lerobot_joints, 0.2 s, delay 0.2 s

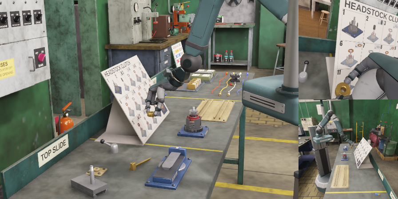R joints -39 37 124 -23 34, 449 359 132, -9 37 -93, 98 22 0, 16, tips 15 24 124, 16 66 125, 6 44 67. Torso joints 778. Base. Camera -849 923 543, 89 -38 -25, -40 -92 -2
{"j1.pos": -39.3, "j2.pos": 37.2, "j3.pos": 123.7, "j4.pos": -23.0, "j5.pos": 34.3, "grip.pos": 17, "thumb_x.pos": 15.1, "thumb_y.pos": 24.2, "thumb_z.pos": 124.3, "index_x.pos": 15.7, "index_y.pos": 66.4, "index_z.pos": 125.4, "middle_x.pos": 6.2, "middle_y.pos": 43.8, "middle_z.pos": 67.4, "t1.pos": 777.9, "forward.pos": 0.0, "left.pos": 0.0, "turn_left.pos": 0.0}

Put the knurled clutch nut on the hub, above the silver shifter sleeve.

{"j1.pos": -27.8, "j2.pos": 34.6, "j3.pos": 130.2, "j4.pos": -27.3, "j5.pos": 33.8, "grip.pos": 1, "thumb_x.pos": 15.3, "thumb_y.pos": 29.3, "thumb_z.pos": 123.5, "index_x.pos": 15.4, "index_y.pos": 61.9, "index_z.pos": 123.8, "middle_x.pos": 6.2, "middle_y.pos": 43.8, "middle_z.pos": 66.4, "t1.pos": 777.9, "forward.pos": 0.0, "left.pos": 0.0, "turn_left.pos": 0.0}
